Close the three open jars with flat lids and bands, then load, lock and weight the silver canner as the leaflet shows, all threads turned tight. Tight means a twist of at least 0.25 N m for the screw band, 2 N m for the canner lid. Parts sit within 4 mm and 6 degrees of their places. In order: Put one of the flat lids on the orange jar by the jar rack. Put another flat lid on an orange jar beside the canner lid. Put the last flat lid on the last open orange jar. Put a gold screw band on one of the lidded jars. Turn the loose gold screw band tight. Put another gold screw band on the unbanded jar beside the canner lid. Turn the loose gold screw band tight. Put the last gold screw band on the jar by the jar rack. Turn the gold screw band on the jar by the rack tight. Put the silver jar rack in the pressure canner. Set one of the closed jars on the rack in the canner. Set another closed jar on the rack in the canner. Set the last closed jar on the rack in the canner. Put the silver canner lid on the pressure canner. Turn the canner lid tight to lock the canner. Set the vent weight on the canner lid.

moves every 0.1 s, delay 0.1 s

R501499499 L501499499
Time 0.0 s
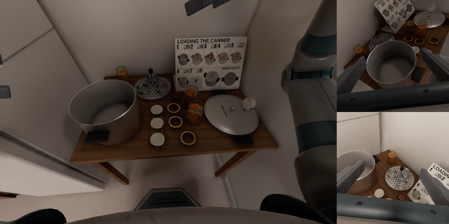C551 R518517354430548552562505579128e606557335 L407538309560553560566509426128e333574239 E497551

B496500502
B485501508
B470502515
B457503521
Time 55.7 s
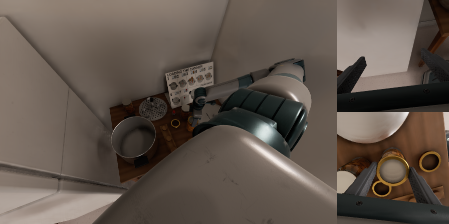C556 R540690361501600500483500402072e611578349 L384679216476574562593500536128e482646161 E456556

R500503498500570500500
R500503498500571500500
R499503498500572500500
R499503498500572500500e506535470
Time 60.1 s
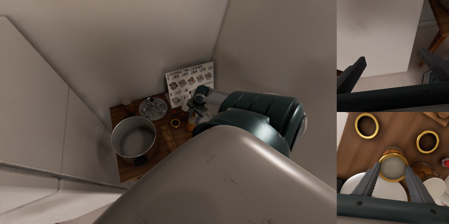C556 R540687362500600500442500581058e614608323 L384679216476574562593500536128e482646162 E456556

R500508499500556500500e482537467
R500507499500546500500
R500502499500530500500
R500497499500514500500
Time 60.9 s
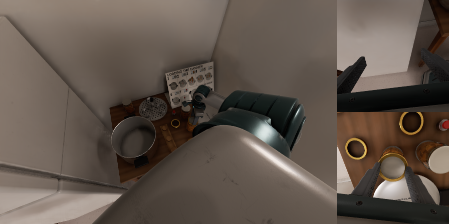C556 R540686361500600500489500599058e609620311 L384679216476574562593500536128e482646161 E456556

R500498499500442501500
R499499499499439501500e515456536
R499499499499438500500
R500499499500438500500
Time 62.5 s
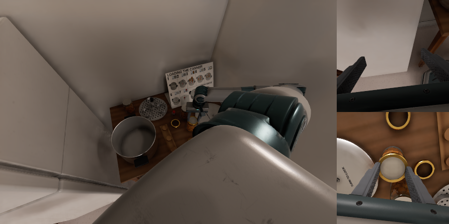C555 R540687362500600500401500511058e616594336 L384680216476574562593500536128e482646163 E456556

R501516499500543500500
R501516499500537500500
R500516499500531500500
R500516499499529500500
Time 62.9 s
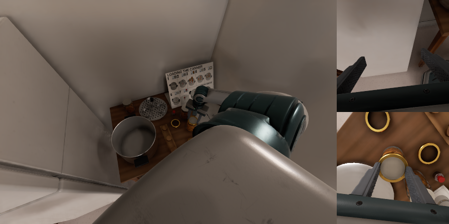C555 R540687362500600501416500555058e615603328 L384680216476574562593500536128e482646163 E456556

R500516499499532501500
R500516499499536501500
R500516499500540500500
R500516499500542500500
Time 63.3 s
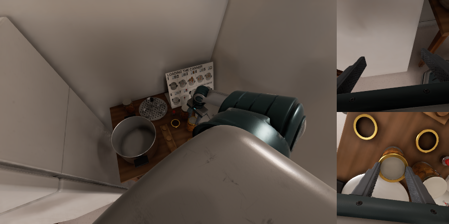C555 R540687362500600500441500581058e613610322 L384680216476574562593500536128e482646163 E456556

R500516499500543500500e485532471
R501516499500543500500
R502516500500538500500
R503516500500532500500
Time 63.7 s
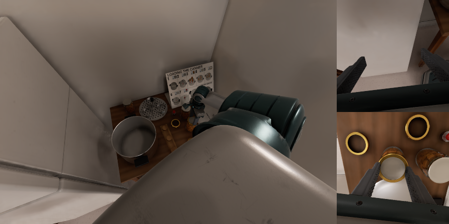C555 R540687362500600500483500599058e609619315 L384680216476574562593500536128e482646163 E456556

R503516500500522500500
hold
hold
hold
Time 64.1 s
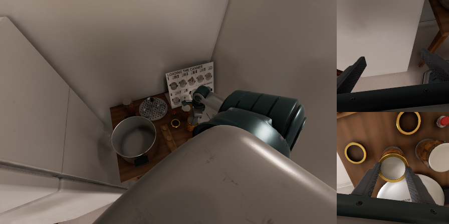C555 R540687363500600500503500600058e606624310 L384680216476574562593500536128e482646163 E456556

hold
R501508498
R500499498
R500489497500501500500
R500477493500496500513
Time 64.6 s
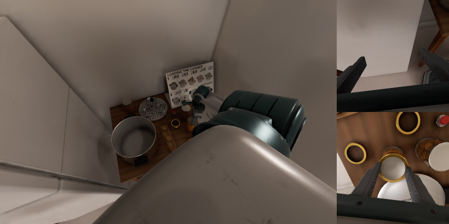C556 R539687361500600500505500600058e606624308 L384679216476575562593500536128e482646161 E456556

R500467479500487500500
R499467461500479500514e523477499
R499482446500473500500
R499501439500472500505
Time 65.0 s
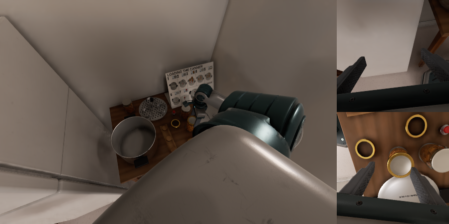C556 R539677351500600501484499599083e612618308 L384679216476574562593500536128e482646161 E456556

R499523442499474500500
R499539449499477500500
R499551462499481500500
R499556473500486500500e499507480
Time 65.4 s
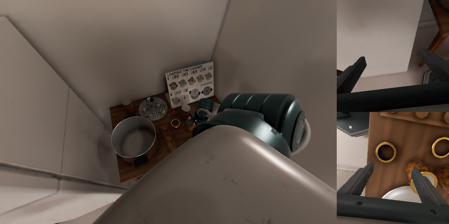C556 R539688334500600500457500590088e616617299 L384679216476574562593500536128e482646162 E456556

R499550484500491500500
R500539491500495500500
R500522497
R500510499500499500500
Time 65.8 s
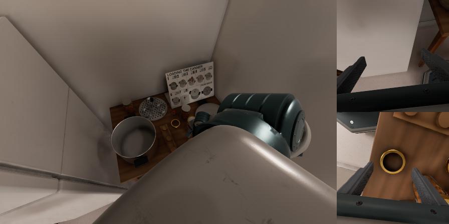C556 R539702330500600500450500586088e615619296 L384679216476574562593500536128e482646161 E456556

hold
hold
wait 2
R500511500
R499522500
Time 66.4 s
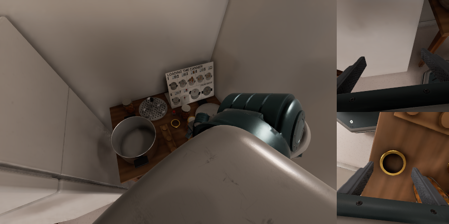C556 R539703330500600500449500586088e615620295 L384679216476574562593500536128e482646161 E456556

R499529499
R499528499
R500525499
R500521500500500501500
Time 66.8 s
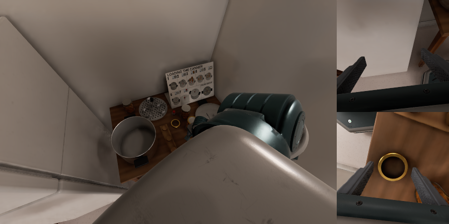C556 R539712330500600500449500586088e612623293 L384679216476574562593500536128e482646161 E456556

R500514500
hold
hold
R499500499500500500460
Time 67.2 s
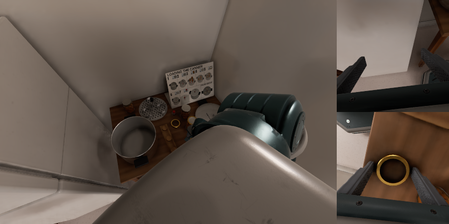C556 R539717330500600500449500586088e611624292 L384679216476574562593500536128e482646161 E456556

R499499499500500500460
R500499499500500500460
R500499500500500500490
R500500500500500500490
R500500500500500500490
hold
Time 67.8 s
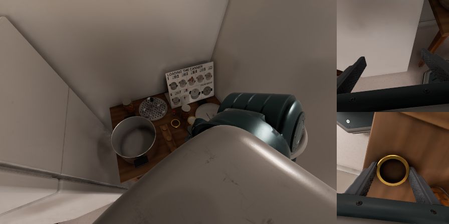C556 R539717330499600500449500586072e611624292 L384679216476574562593500536128e482646162 E456556

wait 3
R499487500500498500500e505494507
R499472501500495500500e510487513
R499453504500487500500e517476527
R500440509500479500500e520466541
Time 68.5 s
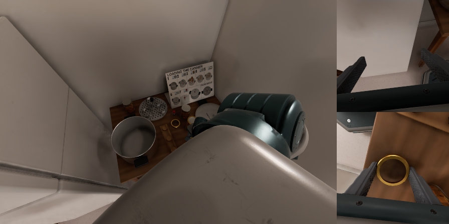C556 R539712330499600500446500584072e612623293 L384679216476574562593500536128e482646162 E456556

R499434516500468500500e520455559
R498433524500459500500
R497438532500450500500
R496444538499445500500
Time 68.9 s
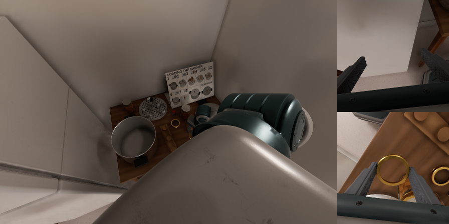C556 R539690336499600501419499559072e619609310 L384679216476574562593500536128e482646162 E456556

R496453543499442499500
R496461545500442499500
R496469546500441500500
R496475546500441500500
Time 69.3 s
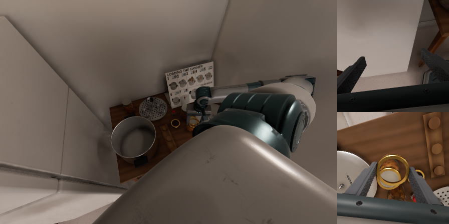C556 R538675350500600500400500495072e618585336 L384679216476574562593500536128e482646161 E456556

R496480547500440500500
R496484547500441500500
R496489547501441500500
R496493545501442500500
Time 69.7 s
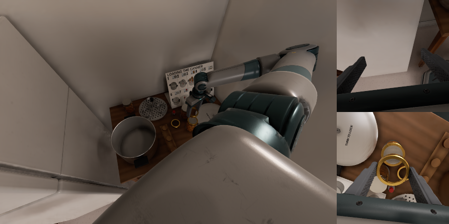C556 R536668366500600499427500432072e612566352 L384679216476575562593500536128e482646161 E456556

R497498543501443500500
R497501542501443500500
R497507540500443500500
R497512538501442500500
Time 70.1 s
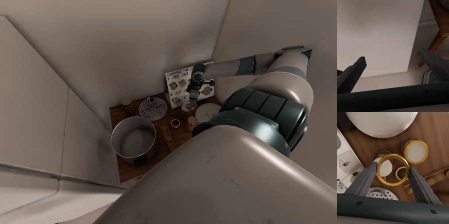C556 R535668383500600500493500400072e608571354 L384679216476575562593500536128e482646161 E456556

R497517531501447499500
R498520522501455499500
R499517512501469499500
hold
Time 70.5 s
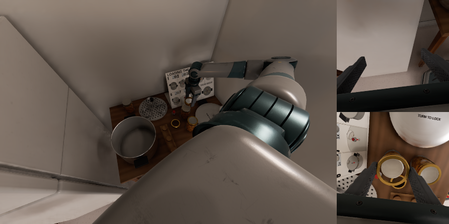C556 R534675392501600499546499411072e605580354 L384679216476575562593500536128e482646161 E456556

R500503501
hold
hold
hold
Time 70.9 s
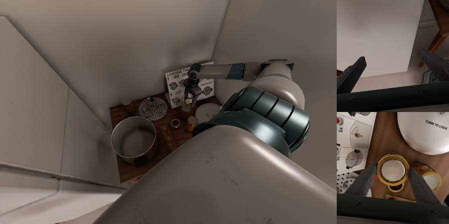C556 R534676393501600500550500414072e604581354 L384679216476575562593500536128e482646161 E456556

hold
hold
hold
R500498498
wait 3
R495508494502499496500
R490517490505499491500
R486523487507499488500
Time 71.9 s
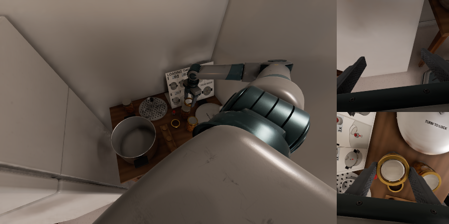C556 R534677392503600501551499414072e604581354 L383679216476575562593500536128e482646161 E456556

R485521489508500488500
R489517492506500491500
R494512495
R499508497
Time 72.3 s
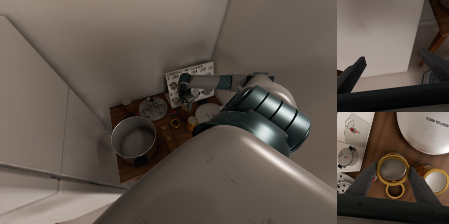C556 R530684388516598509551500414072e596596353 L384679216476575562593500536128e482646161 E456556

R501505498
R502502499
R502500500
R502499501499500501500
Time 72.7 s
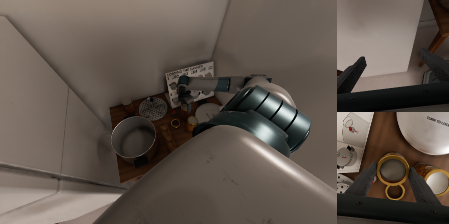C556 R530687388516598509551500414072e595598353 L384679216476575562593500536128e482646161 E456556

R502499501499500503500
R502501500497500506500
R502503499495500509500
R501504498494500511500
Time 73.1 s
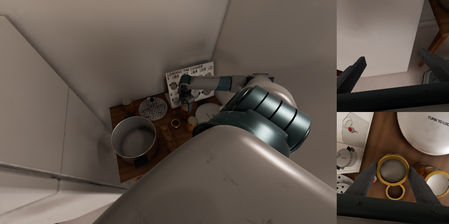C556 R530687389512599507551500414072e596596353 L384679216476575562593500536128e482646161 E456556

R500504499494500511500
R499505499
R499505498498500504500
R499503499
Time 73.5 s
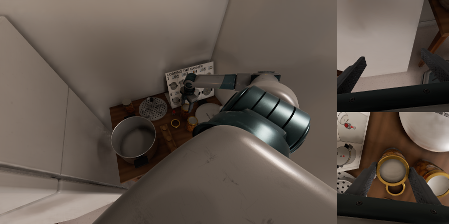C556 R530689389501600501551500414072e600593352 L384679216476574562593500536128e482646161 E456556

hold
hold
hold
R500502499500514500500
R500502499500529500500e499512493
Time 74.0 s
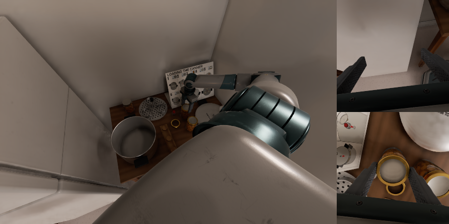C556 R530689389501600501551500414072e600593352 L384679216476574562593500536128e482646161 E456556

R500502499500547500500
R500503498500559500500
R500503499500567500500
R500503499500570500500
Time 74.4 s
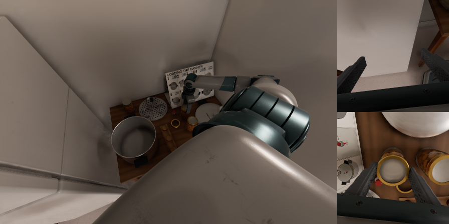C556 R530690389501600500499500400072e600598348 L384679216476574562593500536128e482646161 E456556

R500503499500571500500e496527482
R500503499500571500500
R501503498500571500500
R501503499500571500500
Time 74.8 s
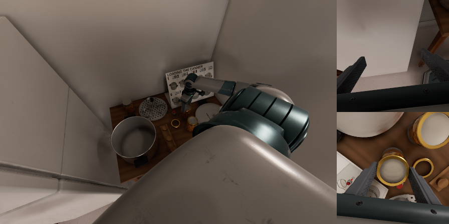C556 R530690389501600499434500425072e599605344 L384679216476574562593500536128e482646161 E456556

R501503499500571500500
R501503499500571500500
R501503498500571500500e483537473
R501503498500572500500
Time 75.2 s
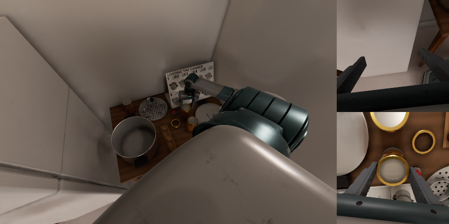C556 R530690389500600499400500507072e595618335 L384679216476574562593500536128e482646161 E456556

R501503498500572500500
R501503497500572500500
R501503497500571500500
R500503497500571500500
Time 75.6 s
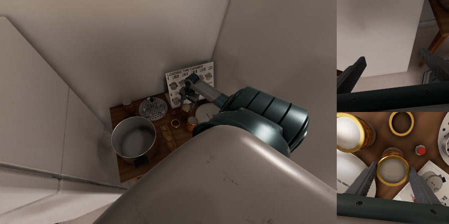C556 R530690389499600500438500578072e587630326 L384680216476575562593500536128e482646161 E456556

R500503497500571500500
R500503497500570500500e459532476
R500503497499562500500
R499503497499551500500
